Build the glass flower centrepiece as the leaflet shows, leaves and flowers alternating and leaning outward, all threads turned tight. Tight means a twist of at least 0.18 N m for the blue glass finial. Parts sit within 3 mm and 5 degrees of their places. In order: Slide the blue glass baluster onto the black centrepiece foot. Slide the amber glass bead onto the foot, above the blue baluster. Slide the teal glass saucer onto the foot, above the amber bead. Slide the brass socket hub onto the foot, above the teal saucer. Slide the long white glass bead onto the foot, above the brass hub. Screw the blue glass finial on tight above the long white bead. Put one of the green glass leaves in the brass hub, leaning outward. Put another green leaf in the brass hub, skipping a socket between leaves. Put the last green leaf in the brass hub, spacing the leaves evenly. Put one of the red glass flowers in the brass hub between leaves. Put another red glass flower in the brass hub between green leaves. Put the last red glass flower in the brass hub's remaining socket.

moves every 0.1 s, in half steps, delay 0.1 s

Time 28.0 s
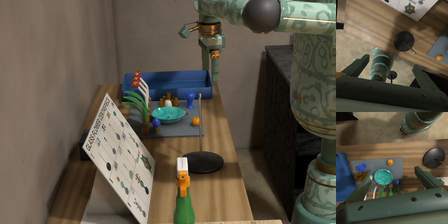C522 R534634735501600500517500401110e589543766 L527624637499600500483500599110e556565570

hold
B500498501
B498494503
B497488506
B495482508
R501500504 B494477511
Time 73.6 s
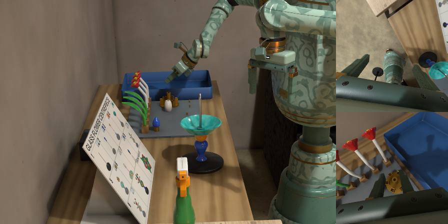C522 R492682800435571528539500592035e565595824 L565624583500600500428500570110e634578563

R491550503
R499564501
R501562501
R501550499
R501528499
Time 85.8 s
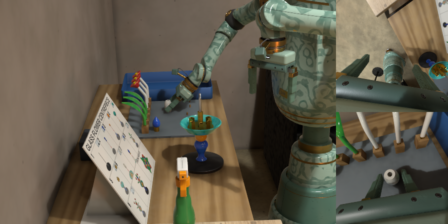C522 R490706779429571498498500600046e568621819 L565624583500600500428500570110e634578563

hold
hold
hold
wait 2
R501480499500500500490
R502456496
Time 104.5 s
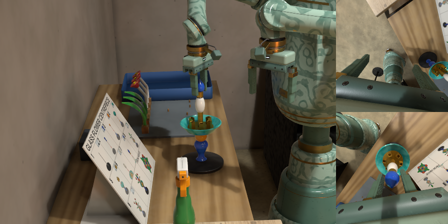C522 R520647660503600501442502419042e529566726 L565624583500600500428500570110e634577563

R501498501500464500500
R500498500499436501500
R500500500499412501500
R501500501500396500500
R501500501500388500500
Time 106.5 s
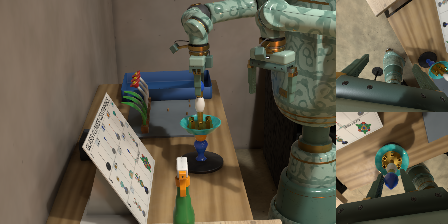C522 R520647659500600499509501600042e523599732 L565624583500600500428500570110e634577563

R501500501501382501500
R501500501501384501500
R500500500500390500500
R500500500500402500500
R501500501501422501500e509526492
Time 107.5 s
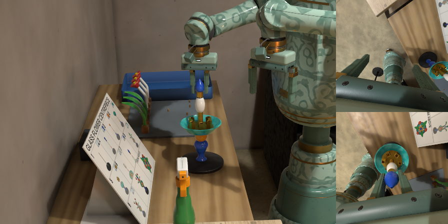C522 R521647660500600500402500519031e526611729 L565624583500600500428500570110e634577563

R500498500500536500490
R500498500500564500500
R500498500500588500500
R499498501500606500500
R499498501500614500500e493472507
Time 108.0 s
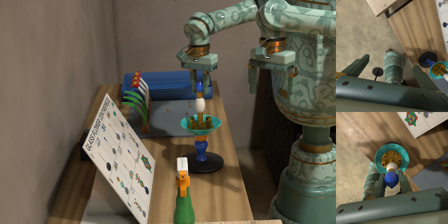C522 R521647659500600500418500558031e525606730 L565624583500600500428500570110e634577563

R497498500500618500500
R499498501500620500500
R497498503500620500500
R497498503500618500500
R497498503499620501500
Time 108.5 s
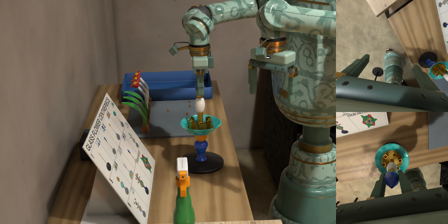C522 R521647659501600500511500599031e523598731 L565624583500600500428500570110e634577563

R496498504499620501500
R497498506500620500500
R497498506500618500500
R498498507500618500500
R500498506501620501500
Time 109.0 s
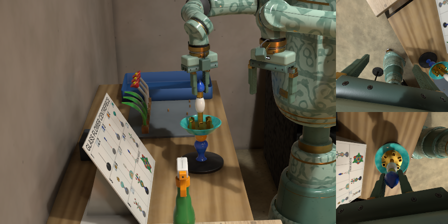C522 R521647659500600499593500536031e523588732 L565624583500600500428500570110e634577563

R500498506501620501500
R501498507500620500500
R501498507500618500500
R503498506500618500500
R503498506500620500500
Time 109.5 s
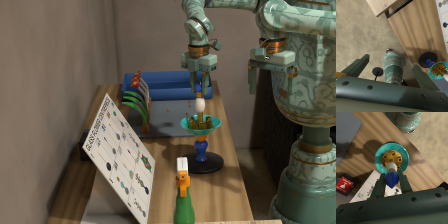C522 R520647659500600500575500434031e524578731 L564624583500600500428500570110e634577563

R504498504500620500500
R504498504500616500500
R504498504500612500500
R506498503499600499500
R504498502499578499500
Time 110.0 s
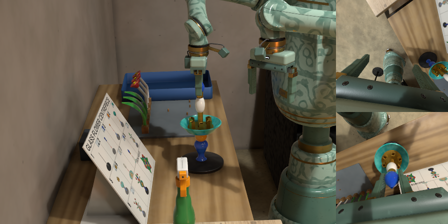C522 R520647659499600500478500402031e527569728 L564624583500600500428500570110e634577563

R504498502500552500500
R504498502500524500500
hold
hold
R504498502500500500511
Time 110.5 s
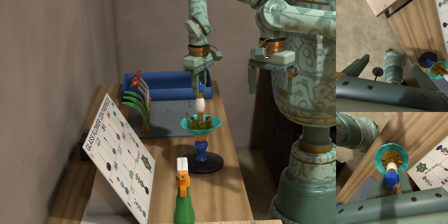C522 R520647660500600500441500419031e529565726 L564624583500600500428500570110e634577563

hold
R503498500
hold
R500500500500496500500
R501500501500476500500
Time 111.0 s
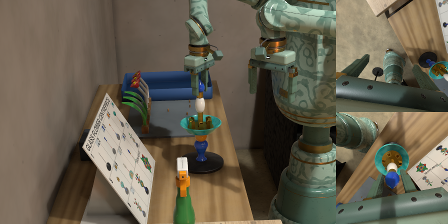C522 R521647659500600500441500419042e529565726 L565624583500600500428500570110e634577563

R501500501500450500500
R501498501500422500500
R500498500500402500500
R500500500500392500500
R499500501500386500500
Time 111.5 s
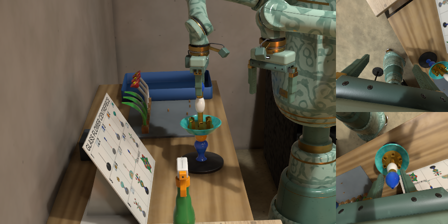C522 R521647659500600500491500400042e527570728 L565624583500600500428500570110e634577563

R501500501500382500500
R501500501501382501500
R501500501501382501500
R500500500500382500500
R500500500500382500500
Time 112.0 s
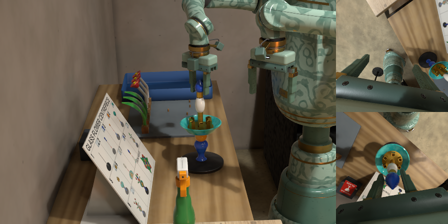C522 R521647659500600500583500444042e524581731 L565624583500600500428500570110e634577563

R501500501500382500500
R501500501501382501500
R501500501501382501500
R500500500500382500500
R500500500500384500500
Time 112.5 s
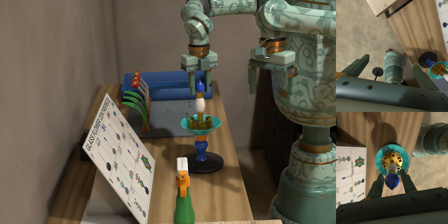C522 R521647660500600500587500549042e523590732 L565624583500600500428500570110e634577563

R503500500500384500500
R503498500500382500500
R500498500500382500500
R500500500500382500500
R501500501499382501500
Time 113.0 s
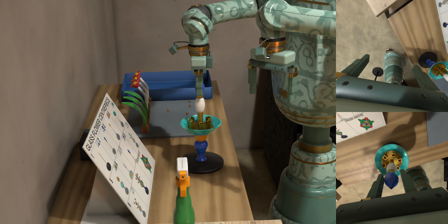C522 R520647659501600500498500600042e523599731 L565624583500600500428500570110e634577563

R501500501499382501500
R501500501501386501500
R500500500501394501500
R500500500500412500500e509530492
R501500501500436500483
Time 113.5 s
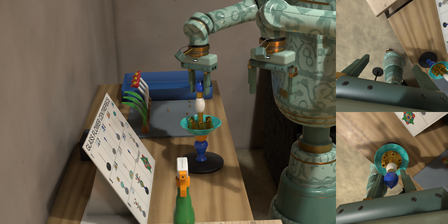C522 R520647659500600500412500548042e525607730 L565624583500600500428500570110e634577563

R501500501500464500500
hold
hold
R500498500500504500500
R500498500500524500490
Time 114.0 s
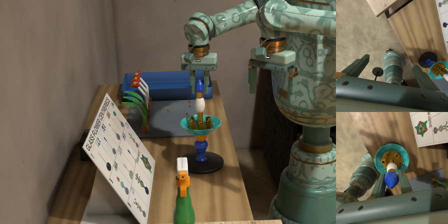C522 R521647659500600500402500519031e526611729 L565624583500600500428500570110e634578563

R500498500500550500500
R499498501500578500500
R499498501500598500500
R499498501500610500500e493472507
R499498501500616500500
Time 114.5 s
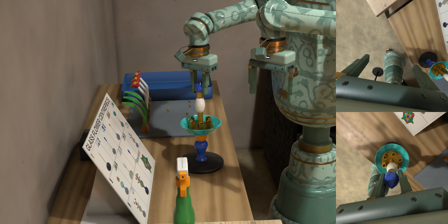C522 R521647659501600500425500566031e525606730 L565624583500600500428500570110e634578563

R499498501500620500500
R499498501500620500500
R497498503500620500500
R497498503500618500500
R498498504500618500500
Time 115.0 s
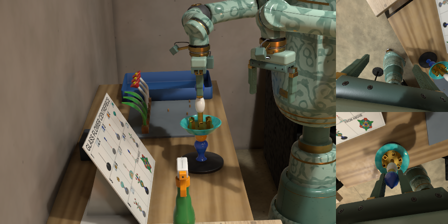C522 R521647659501600500523500597031e523597732 L565624583500600500428500570110e634578563

R498498504500620500500
R498498504501620501500
R498498504501620501500
R500498506500620500500
R500498506500620500500
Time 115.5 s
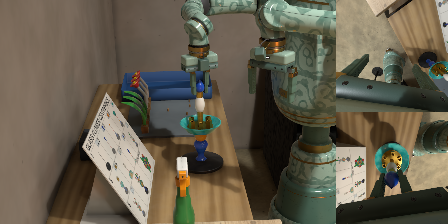C522 R521647659500600500597500526031e523587731 L565624583500600500428500570110e634577563

R500498506500618500500
R501498504500620500500
R503498506500620500500
R503498506500620500500
R504498504500618500500
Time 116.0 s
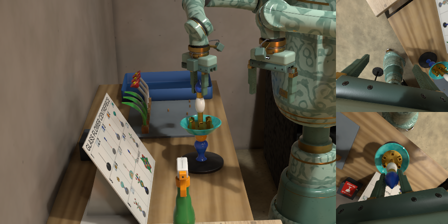C522 R520647659499600500567500426031e524577730 L565624583500600500428500570110e634577563

R504498504500618500500
R504498504499616499500
R503498503499608499500
R503498503500588500500
R504498502500566500500
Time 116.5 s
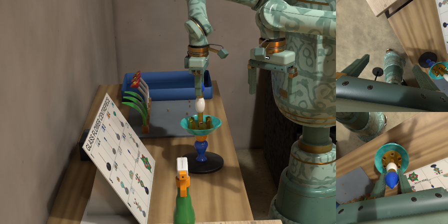C522 R520647659500600500469500405031e528568727 L564624583500600500428500570110e634577563

R504498502500536500500
hold
R504498502500502500500
hold
hold
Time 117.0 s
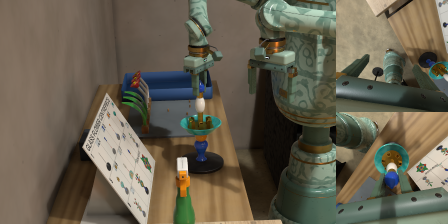C522 R520647659500600500441500419031e529565726 L564624583500600500428500570110e634577563

R503498500500500500511
hold
hold
hold
R501500501500494500500
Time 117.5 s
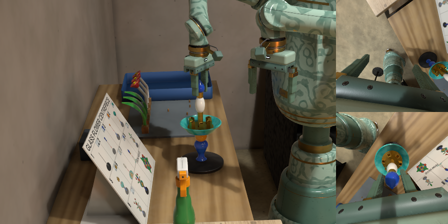C522 R521647659500600500441500419042e529565726 L565624583500600500428500570110e634577563

R501500501500474500500
R501498501500450500500
R499498501500424500500
R499500501500404500500
R501500501500390500500
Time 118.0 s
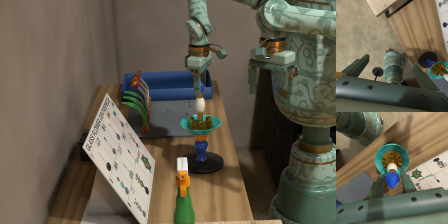C522 R521647659500600500472500404042e528568728 L565624583500600500428500570110e634577563

R501500501500384500500
R500500500500382500500
R500500500500382500500
R501500501501384501500
R501500501501384501500
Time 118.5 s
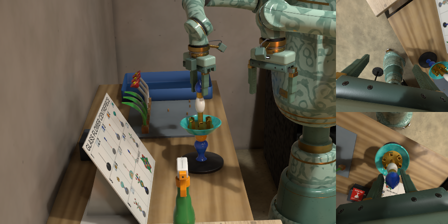C522 R520647659500600500570500428042e524579731 L565624583500600500428500570110e634578563

R500500500500382500500
R500500500500382500500
R501500501500382500500
R501500501500382500500
R501500501500382500500
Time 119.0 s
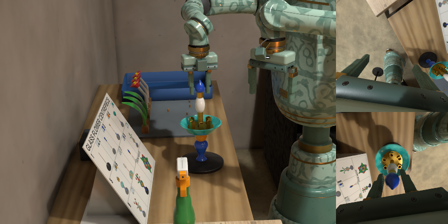C522 R520647659500600500596500528042e523589732 L565624583500600500428500570110e634578563

R500498500501384501500
R501498499500382500500
R503500500500382500500
R501500501499382501500
R501500501499382501500
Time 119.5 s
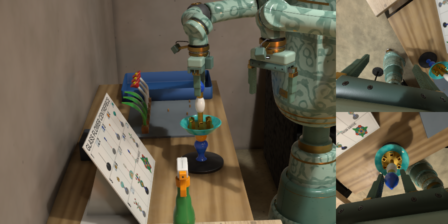C522 R521647659501600500520500598042e523598732 L565624583500600500428500570110e634577563

R501500501500382500500
R500500500501384501500
R500500500501388501500
R501500501500394500500e510536490
R501500501500412500500
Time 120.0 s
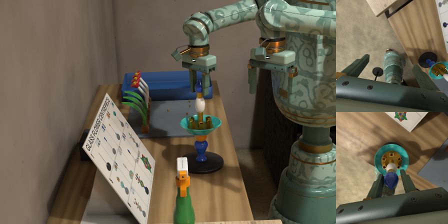C522 R520647659500600500423500564042e525606730 L565624583500600500428500570110e634577563

R500500500500434500483
R500498500500464500500
hold
hold
R499498501500504500500
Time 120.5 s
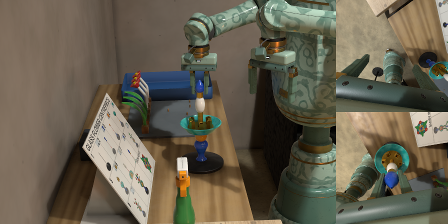C522 R521647659501600500402501519030e526611729 L565624583500600500428500570110e634578563

R499498501500524500500
R500498500500550500490
R499498501500578500500
R499498501500598500500
R499498501500612500500
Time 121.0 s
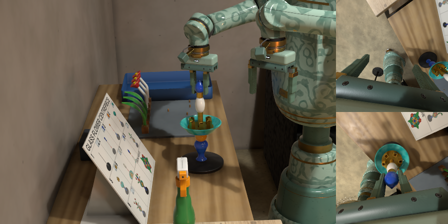C522 R521647659501600500413501550030e525608730 L565624583500600500428500570110e634578563

R499498501500618500500e493470507
R499498501500620500500
R497498503500620500500
R497498503500620500500
R497498503500620500500
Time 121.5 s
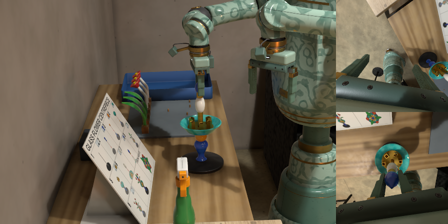C522 R521647659501600500500500600030e523599731 L565624583500600500428500570110e634577563

R498498504500620500500
R498498504501620501500
R498498504501620501500
R498498504500622500500
R500498506500620500500
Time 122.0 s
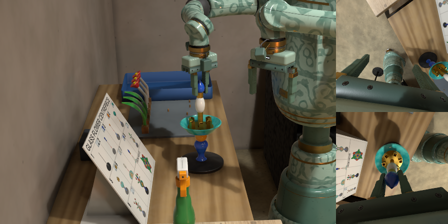C522 R521648659500600500589500546030e523589732 L565624583500600500428500570110e634577563

R500498506500620500500
R500498506500620500500
R501498504500620500500
R503498506500620500500
R503498506499620499500
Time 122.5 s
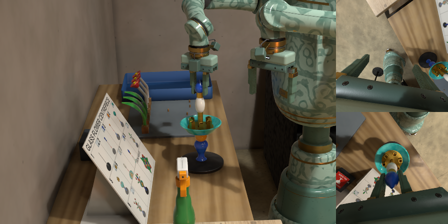C522 R520648659499600500582500443030e524580731 L565624583500600500428500570110e634577563

R504498504499620499500
R504498504499618499500
R503498503499616499500
R503498503500608500500
R503498503500590500500
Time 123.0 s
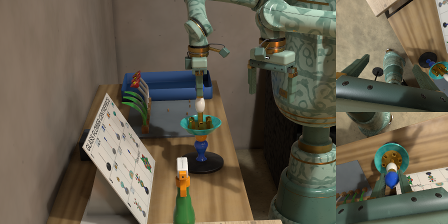C522 R520648659500600500488500401030e527570728 L564624583500600500428500570110e634577563

R503498503500566500500
R504498502500538500500
hold
hold
hold
